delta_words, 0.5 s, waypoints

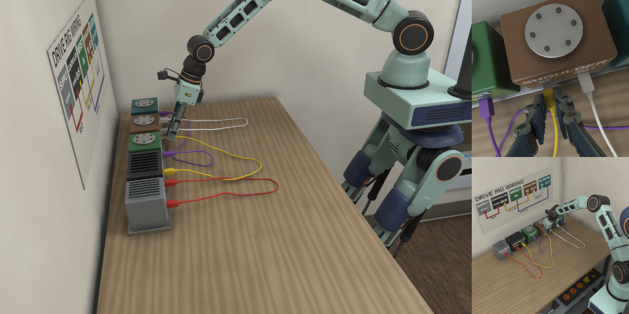R -223 591 1162, -39 92 -9, -19 1 98, 15. Base. Camera 649, -2 51 86, 100 3 0

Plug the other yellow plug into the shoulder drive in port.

R left 17 up 1 near 3 tipleft 2 close 15 B500500500
